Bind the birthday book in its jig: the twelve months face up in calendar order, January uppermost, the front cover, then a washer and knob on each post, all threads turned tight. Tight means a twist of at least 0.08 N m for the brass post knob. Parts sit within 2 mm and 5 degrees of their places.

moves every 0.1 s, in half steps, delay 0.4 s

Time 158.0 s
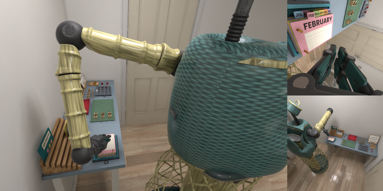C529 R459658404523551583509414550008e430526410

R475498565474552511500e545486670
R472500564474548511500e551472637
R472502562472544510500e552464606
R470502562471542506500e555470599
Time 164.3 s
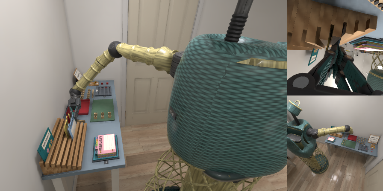C529 R392671457526538411597488523002e459560515

R498470499
R495442497
R493420496
R491408496
R490402494499500498500
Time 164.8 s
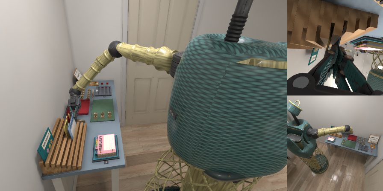C529 R392670457526537411597488523002e459560515

R492404494
R496410493501500496500
R510434493504500484500
R527462486508502469500
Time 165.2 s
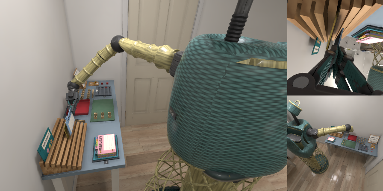C529 R390654457525538411597489523002e463550520

R548496478514504453500
R561518475517504443500
R569532472518504439500e473482470
R573536471519504434500e467486464
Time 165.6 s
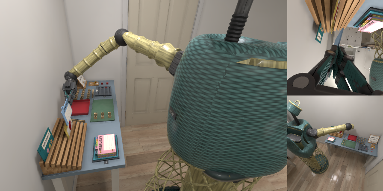C529 R390636456527538411596483522002e468540524

R573536471521504434500
R575536471521504434500
R573536471520504436500
R571538472519504441500
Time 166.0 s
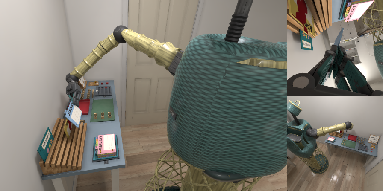C529 R403639451538535415582444513002e466535520

R569542472517502448500
R568546475513502457500
R566550477508502471500
R563552480507500479500
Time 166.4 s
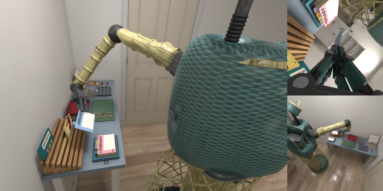C529 R419647445550526418545411499002e459535513

R562554483504500486500
R559554481503500489500
R546550485502500491500
R528542490503500495500
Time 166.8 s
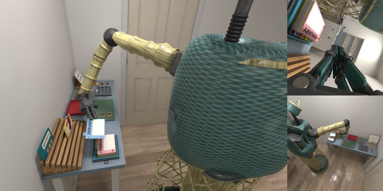C529 R434657439556516419514401490002e453540507

R515530494
R506518498
R501508502
R499502498
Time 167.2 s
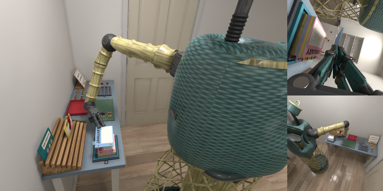C529 R446669436557513419504401487002e451549504

hold
hold
R502500499
R502502501
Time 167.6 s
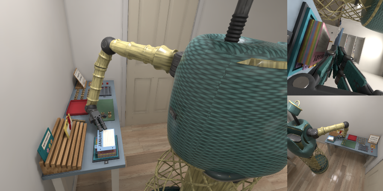C529 R447674435557513419503401486002e450553503

R502508501
R502512499499500498500
R501512498
R501512498
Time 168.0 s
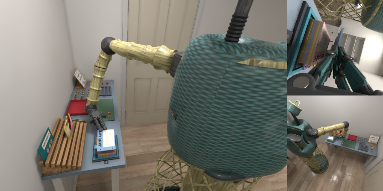C529 R447674435557513419503401486002e450553503

R500510500
R500508500
hold
hold
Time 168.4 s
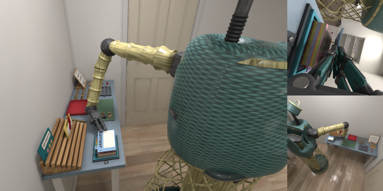C529 R448676435558512419502401487002e449555502

hold
R502502499502500501500
R501506498504500501510
R501504498502498501503
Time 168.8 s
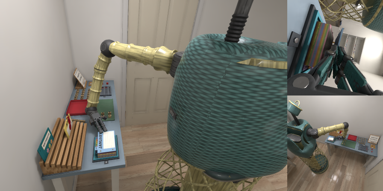C529 R448678435558512419503401487002e449557502

hold
R500498500500500500500
hold
hold
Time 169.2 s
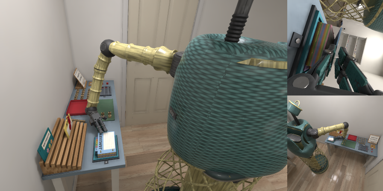C529 R448679435558514420503401485015e449556502

R501500498
hold
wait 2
R497498505
R491496511
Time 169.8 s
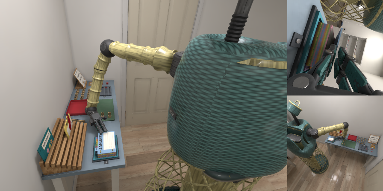C529 R448679435558514420503401485008e448556501

R485492521502500499500e500490500
R484486525506500500500e504482507
R499470517518500505500e524448533
R515452500532498510500e538414547
R525446485533490516500e524396520
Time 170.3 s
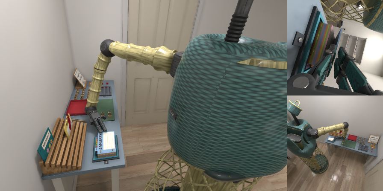C529 R446678437558514420503401485008e449556502

R526452474528478519500e501400483
R516462467517464524500e478418450
R510476462507454525500
R507482459499448527500
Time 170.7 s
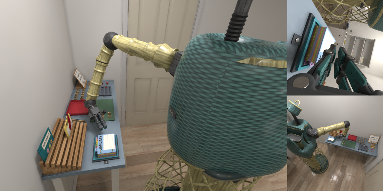C529 R447671440558530424508405469008e453545508

R505484459495444526500
R505486459495442526500
R504486455495442528500
R504486453495442528500
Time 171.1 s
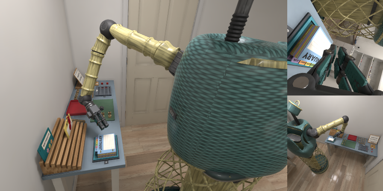C529 R450664433568549445535413466008e450528500

R504484455495442526500
R502486456497446526500
R502488454500448529500
R499488452506452529500
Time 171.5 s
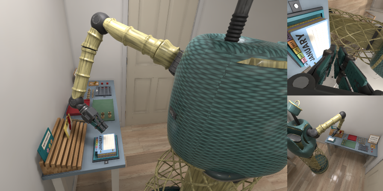C529 R451661424574562474562422491008e443518482

R500488448513456532504
R499488444519462532500e508442350
R496488443526468534500e513456359
R494492441533474536500e517468352
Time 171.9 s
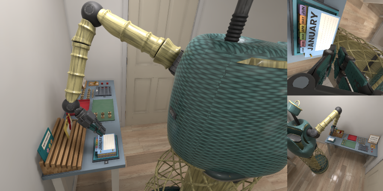C529 R451658414565576503574436520008e439507461

R493494440537478537500e522482340
R492492436540482541500e526498341
R491490432543486542500e527514351
R491492430545486543500e523536361
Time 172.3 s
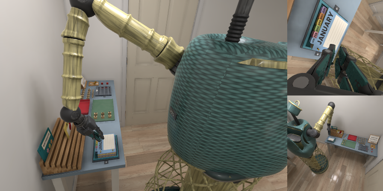C529 R450656402540586531581451532012e440495430

R489494432545486543500e517556377
R486494435543486544500e509570398
R483494438540488541500e501580421
R474494445537488535500e494582441
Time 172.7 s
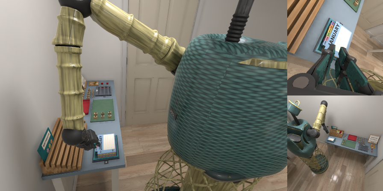C529 R448654388508579561589467531012e445494396

R462496454533488528500e489580461
R447498465527490522500e482576486
R435500475521492517500e486562494
R421502485517492510500e495542489
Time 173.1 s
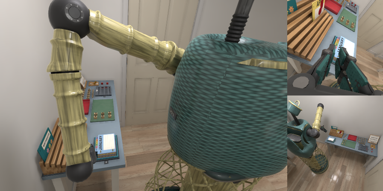C529 R445653373480555581593486533012e448507374

R416502490514492504500e499530488
R412500491511494503500e499524490
R409502494511494501500e498526492
R407504495511492501500e498530492
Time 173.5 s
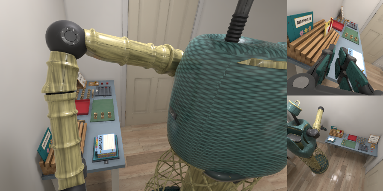C529 R433652366467536587592493538012e445522369

R409504494511494501500e498532492
R413504493511494501500e498534492
R420502495509494502500e496534495
R439502498506494500500
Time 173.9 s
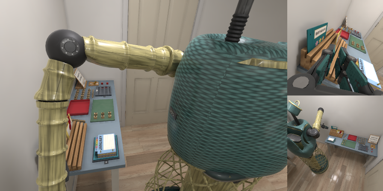C529 R413653363462528588590492542012e445528366

R461500501504496501500
R482498503
hold
R500500500
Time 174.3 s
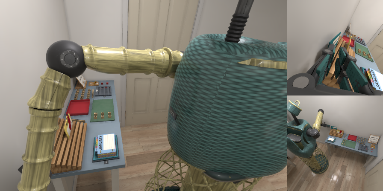C529 R396653361458521588589490545012e444536365

hold
R499502502
R496502509
R492504515
R489506522
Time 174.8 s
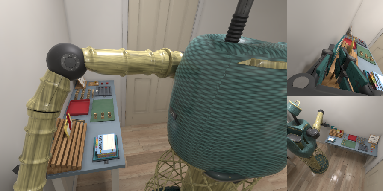C529 R392653361457520588588489546012e444538364

R489506526
R488506524e490502517
R489504520e490506515
R492504515
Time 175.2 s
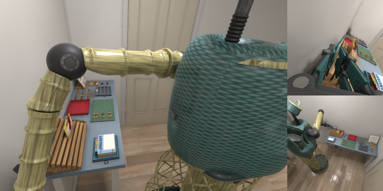C529 R391654362457520588588489546012e444538365

R496502509
hold
R501498502
R501498502500500500488
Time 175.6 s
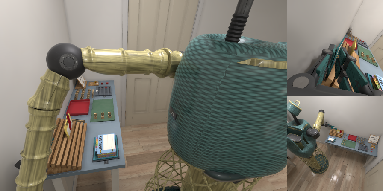C529 R389655367457520588588489546012e442539368

hold
hold
hold
R501500498
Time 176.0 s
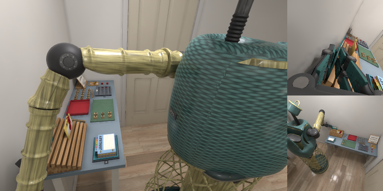C529 R388656369457520588588489546012e442538368

hold
hold
R502494499
R504484499499500502500
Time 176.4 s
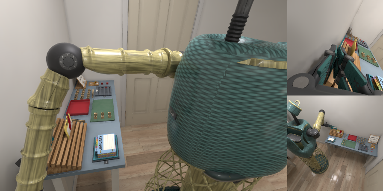C529 R388655369457520588589490545004e442538368

R504468499498502507500
R506456500496506509500e502464508
R506444500496510514500e503458510
R507436502497516518500e505456509
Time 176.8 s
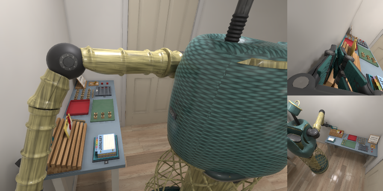C529 R388655369457520588589490545004e442538368

R504424501499520519500e507454509
R506418500499522517500e508450508
R506414500497518513500e510444512
R507418504500514508500e510444514
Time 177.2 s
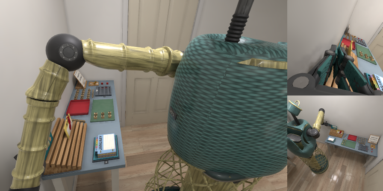C529 R389646369461520590591498541004e442531370

R519444509504510493500
R533476514507506473500
R549514520512502455500e491502519
R560538523515500442500e485522519
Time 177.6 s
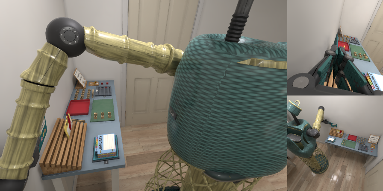C529 R391629369471518594596510528003e444519372

R567552525515498436500e482532517
R568554527514498432500e491528498
R568552527514498432500e500526484
R572554526515498434500
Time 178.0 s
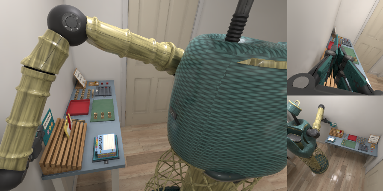C529 R398623372478518596597491523003e444513376

R570554526515500434500
R568554529514500432500
R568554527513498434500e496544487
R567554525512498439500e499546482
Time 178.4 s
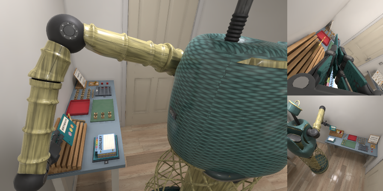C529 R412635378485516598579443521003e442520376

R564554522510500447500e493554496
R560558523509500458500e489560505
R555562524506500471500e491564505
R552562523505500480500e493564504
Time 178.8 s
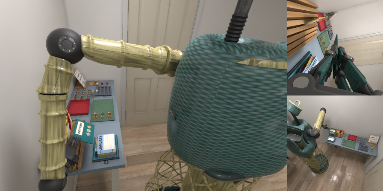C529 R427647384491512599541410514003e440530375

R553562520504500484500
R550562517503500489500
R539558514502500491500
R524548512500500494500
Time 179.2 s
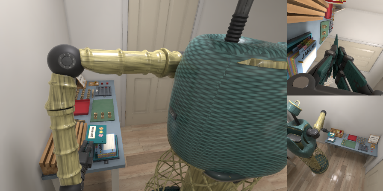C529 R440659389494507600510401508003e438543375

R512532507e499532504
R505518503e499520504
R500508500e498508507
Re500502500
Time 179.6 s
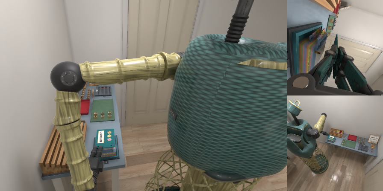C529 R451673393494505600500400505003e438557373

hold
hold
hold
hold
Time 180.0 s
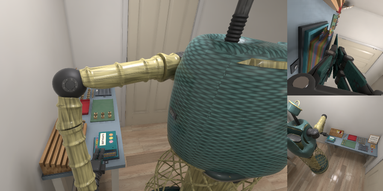C529 R452678394494505600499400505003e438562374

hold
R500502500
hold
hold
hold
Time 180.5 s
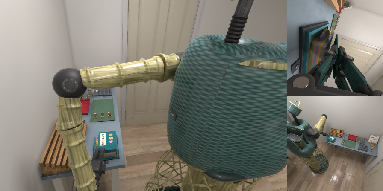C529 R452678394494505600499400505003e438562374

hold
R499502498500498500500
R499504498500496500500
R501506498502496501500
R501508498
R500510500500498500500
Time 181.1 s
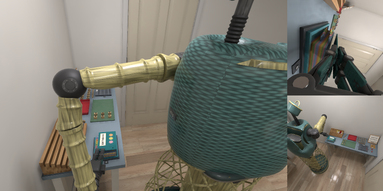C529 R452678394494505600499400505003e438562374

R498508501
R500504500
hold
hold
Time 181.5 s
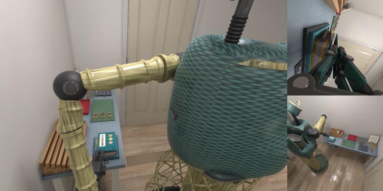C529 R452680393492504600499400504003e439564372

R500498500500500500510
R500496500500500500503
hold
hold
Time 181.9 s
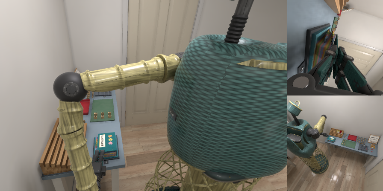C529 R452681393491505599499400505003e440564372

R501500502
hold
hold
hold
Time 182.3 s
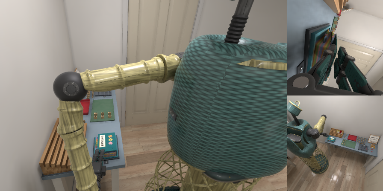C529 R452680393491505600499400505007e440564372

R501500496
R501500487
R504498478
R507496473496502499500e501494498
R512488484486502496500e489472520
R518480503478504494500e481448535
R522480519476504494500e480444539
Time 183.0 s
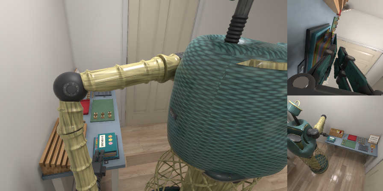C529 R452680392491505600499400505008e440564371

R522482525478504496500
R520490534486502496500
R515498539
R512504536e491500521
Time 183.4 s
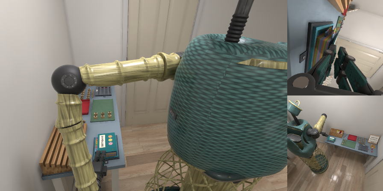C529 R455677390493517598496401516008e438559374

R507508525e493510519
R506510515e496510509
hold
R501488498
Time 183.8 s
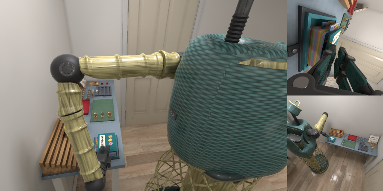C529 R459676398495525597494403524008e435551381

R500474494
R500476494
R501484496
R501492498
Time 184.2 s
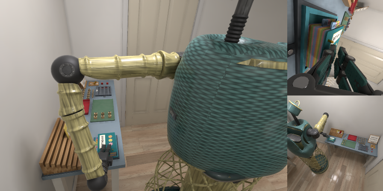C529 R460677400495525597494403524008e434553383

R501496498
hold
hold
R498492501495504504500
